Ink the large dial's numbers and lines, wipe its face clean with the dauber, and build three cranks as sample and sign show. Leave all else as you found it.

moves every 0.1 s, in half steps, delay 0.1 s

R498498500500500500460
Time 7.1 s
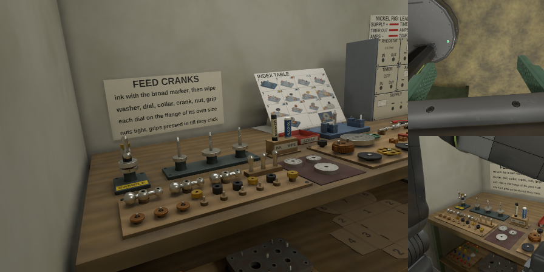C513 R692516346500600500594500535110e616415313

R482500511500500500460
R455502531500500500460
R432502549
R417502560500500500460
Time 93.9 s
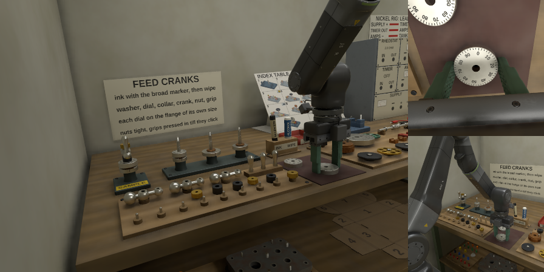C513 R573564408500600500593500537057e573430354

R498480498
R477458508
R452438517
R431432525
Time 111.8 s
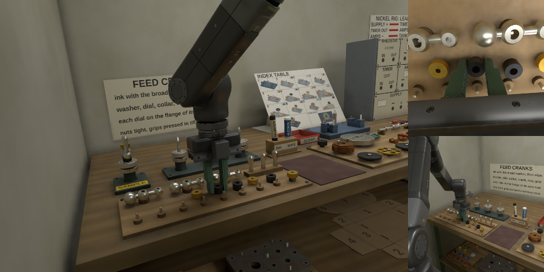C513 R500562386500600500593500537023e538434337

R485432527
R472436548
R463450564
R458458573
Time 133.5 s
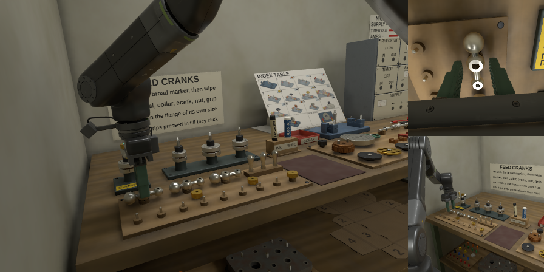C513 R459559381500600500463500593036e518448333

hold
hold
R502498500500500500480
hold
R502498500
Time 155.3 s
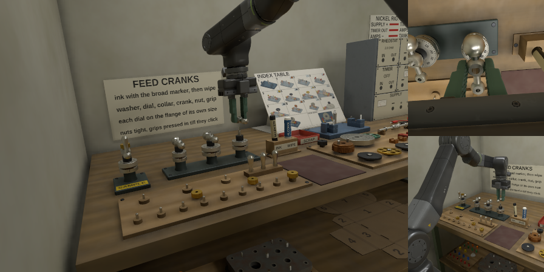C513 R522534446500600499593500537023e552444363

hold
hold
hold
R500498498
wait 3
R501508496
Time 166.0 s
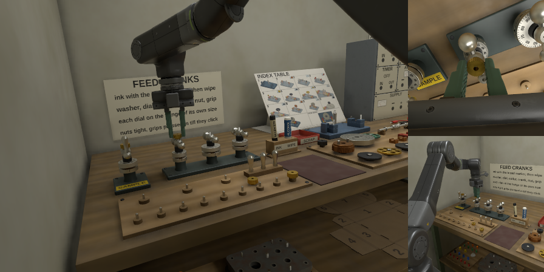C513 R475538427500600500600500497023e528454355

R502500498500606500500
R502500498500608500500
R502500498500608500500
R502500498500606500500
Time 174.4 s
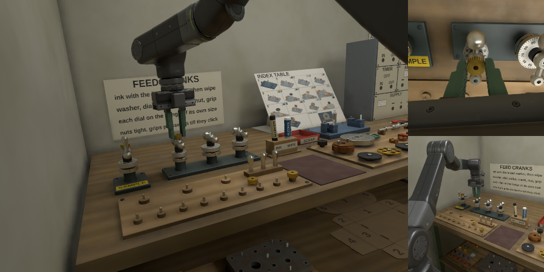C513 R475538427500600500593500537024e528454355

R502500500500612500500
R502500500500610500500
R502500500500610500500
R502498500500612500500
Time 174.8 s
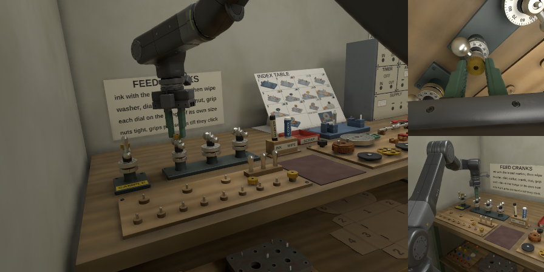C513 R475538427500600500590500456024e528454355

R502498500500612500500
R504500499500610500500
R504500499500610500500
R504500499500612500500
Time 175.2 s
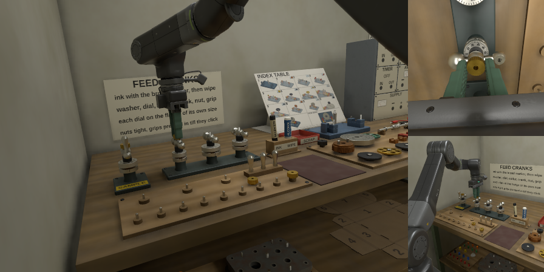C513 R475538427500600500528500404024e528454355

R504500499500612500500
R504498499500604500500
R504498499500564500500
R504498497500522500500
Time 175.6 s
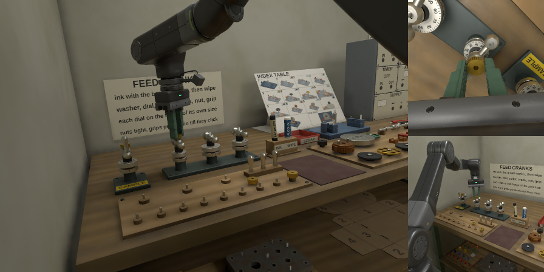C513 R475538427500600500453500412024e528454355

hold
hold
R504498497500500500510
R504498499500500500507
hold
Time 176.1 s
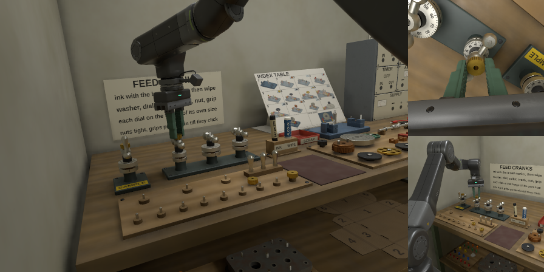C513 R475538427500600500449500414024e528454355

hold
R502498498500492500500
R502498498500454500500
R502498498500412500500
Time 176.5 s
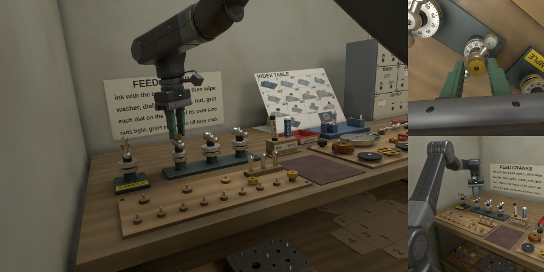C513 R475539427500600500455500411031e528454355

R502498500500392500500
R502498500500388500500
R502498500498388500500
R502498498498390500500
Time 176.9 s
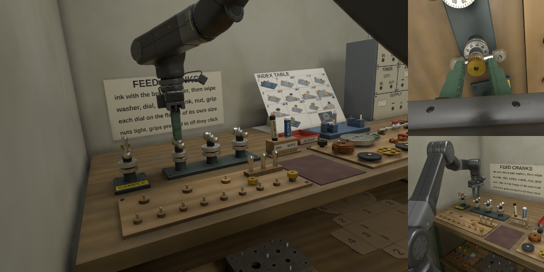C513 R475539427500600500532500405031e528454355

R504498497500390500500
R504498497500388502500
R502498500500388502500
R502498500500390500500
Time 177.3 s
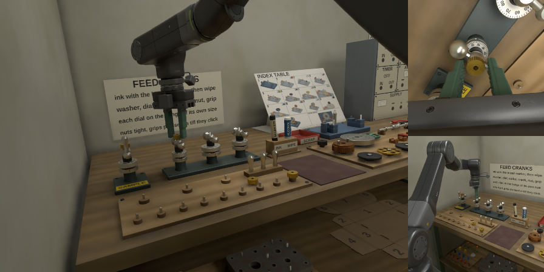C513 R475539427500600500592500460031e528454355

R502498500500390500500
R502498500500390500500
R504498499500388500500
R504498497500388500500
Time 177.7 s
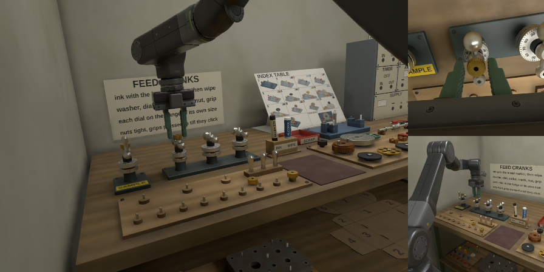C513 R475539427500600500591500541031e528454355

R504498497500390500500
R502498498500390500500
R502498500500388500500
R502498500500388500500
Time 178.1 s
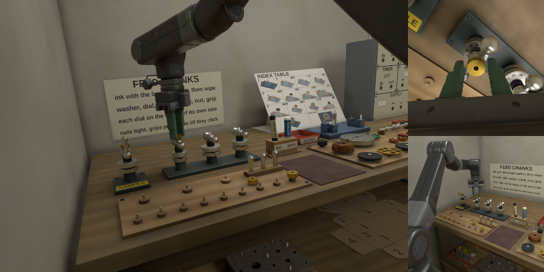C513 R475539427500600500531500595031e528454355

R504498499500390500500
R502498498500390500500
R502498498500388500500
R502498500500388500500
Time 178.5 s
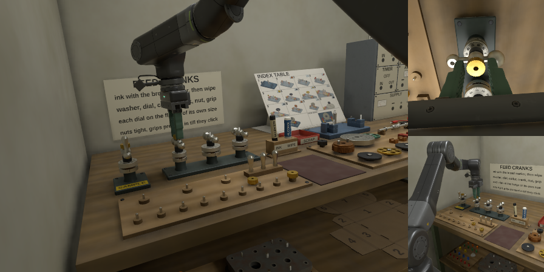C513 R475539427500600500450500587031e528454355

R504498499500390502500
R504498499500390502500
R504496499500390500500
R502496498500388500500
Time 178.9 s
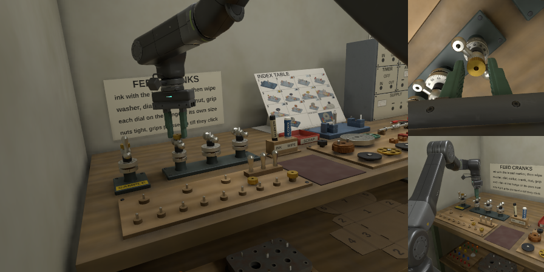C513 R475539427500600500402500521031e528454355

R502498498500388500500
R502498500500396500500
R502498500500436500500
R502498500500478500500
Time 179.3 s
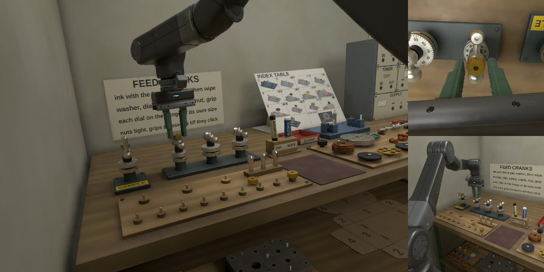C513 R475538427500600500415500447031e528454355

hold
R504498497500500502483
hold
hold
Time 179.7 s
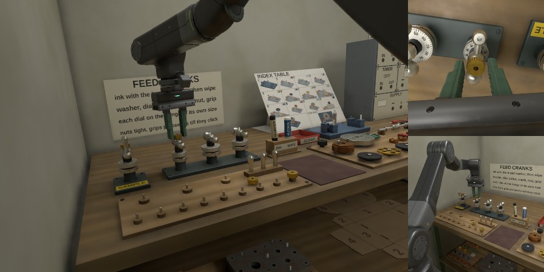C513 R475539427500600500417500444031e528454355

R502498500
hold
hold
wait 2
R502498500500546500500
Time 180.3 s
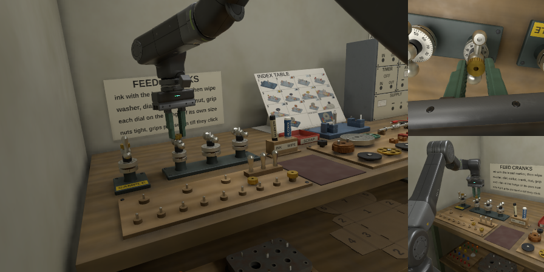C513 R475539427500600500417500444024e528454355

R502498500500592500500
R502498500500610500500
R502498500500612500500
R502498500500612500500
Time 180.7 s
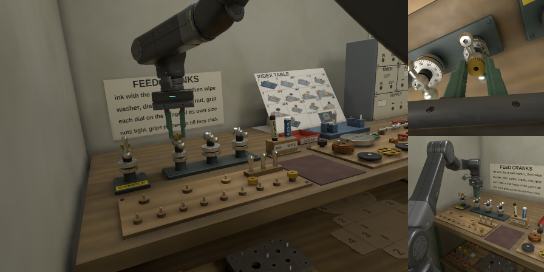C513 R475539427500600500400500505024e528454355

R502498500500612500500
R502498500500610500500
R502498500500610500500
R504498499500612500500
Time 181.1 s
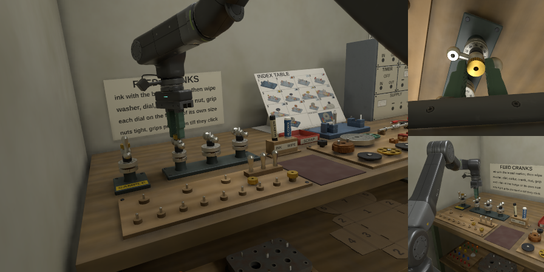C513 R475539427500600500437500577024e528454355

R504498499500612500500
R504498499500610500500
R504498499500610500500
R504498499500612500500
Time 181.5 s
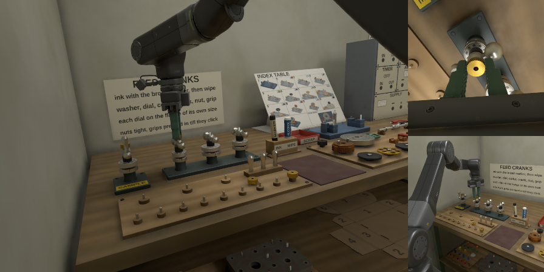C513 R475539427500600500515500599024e528454355

R504498499500612500500
R504498497500612500500
R504498497500610500500
R504498497500610500500
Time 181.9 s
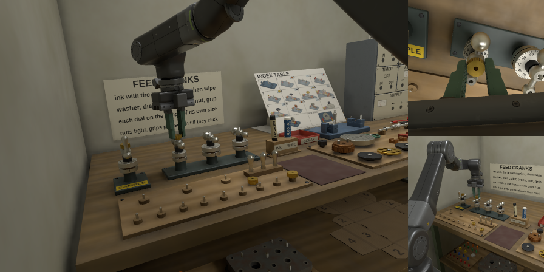C513 R475539427500600500583500555024e528454355

R504498497500612500500
R504498497500612500500
R502498498500610500500
R502498498500610500500
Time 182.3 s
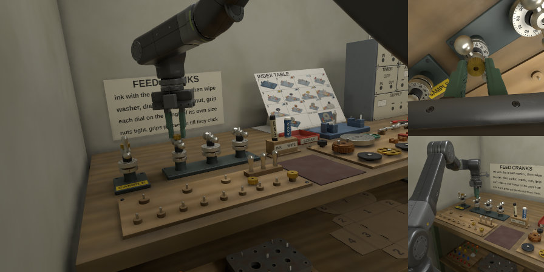C513 R475539427500600500597500475024e528454355

R502498498500612500500
R502498498500612500500
R502498498500610500500
R502498500500610500500
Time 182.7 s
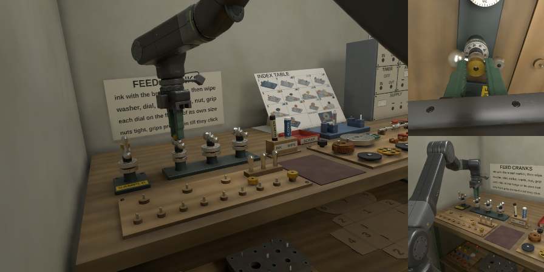C513 R475539427500600500547500412024e528454355

R502498500500612500500
R502498500500612500500
R502498500500604500500
R502498500500564500500
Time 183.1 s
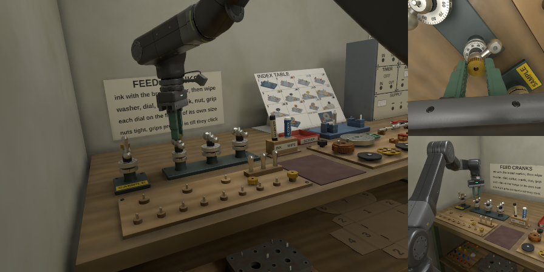C513 R475539427500600500467500406024e528454355

R502498500500522500500
R502498500500504500500
hold
hold
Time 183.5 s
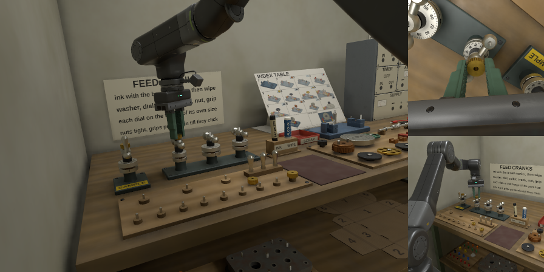C513 R475539427500600500449500414024e528454355

R502498500500498500510
R502498500500498500507
hold
hold
R502498498500492500500
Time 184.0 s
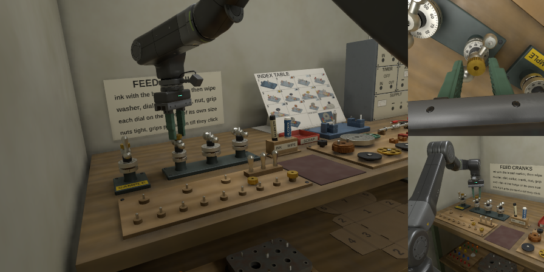C513 R475539427500600500449500414034e528454355

R504498497500454500500
R504498497500412500500
R502498500500394502500
R502498500500390502500
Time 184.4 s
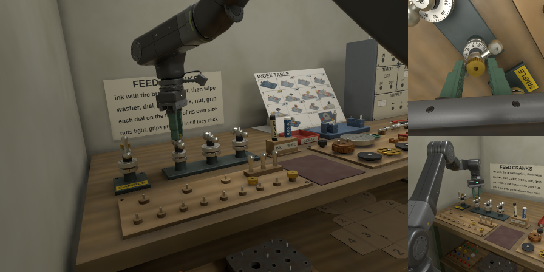C513 R475539427500600500491500400031e528454355

R504498499500388500500
R504498499500388500500
R502498498500390500500
R502498498500390500500
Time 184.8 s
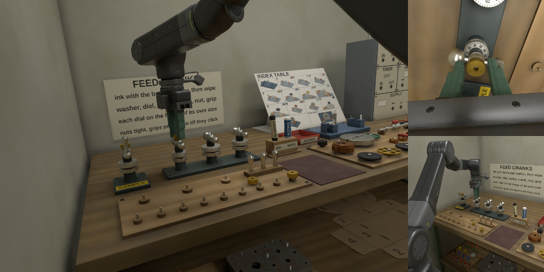C513 R475539427500600500568500426031e528454355

R502496498500388500500
R502498500500388500500
R502498500500390500500
R504498499500390500500
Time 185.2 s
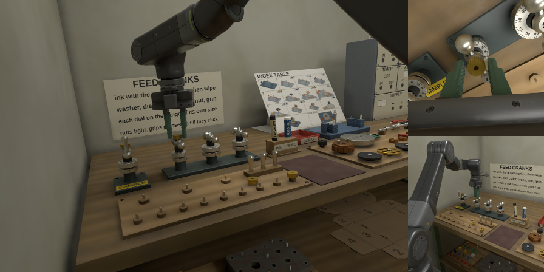C513 R475539427500600500600500501031e528454355

R504498499500388500500
R502498500500388500500
R502498498500390500500
R502498498500390500500
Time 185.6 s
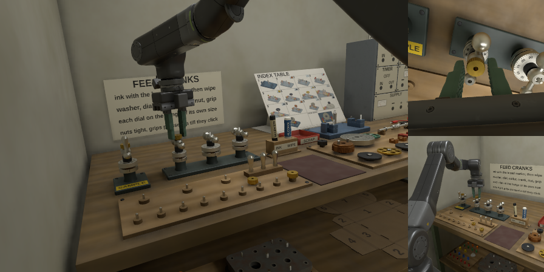C513 R475539427500600500566500575031e528454355

R504498499500388500500
R504498499500388500500
R502498500500390500500
R502498498500390500500
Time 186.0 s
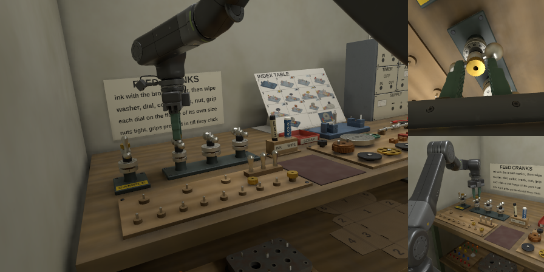C513 R475539427500600500489500599031e528454355

R502498498500388500500
R502498500500388500500
R502498500500390500500
R504498499500390500500
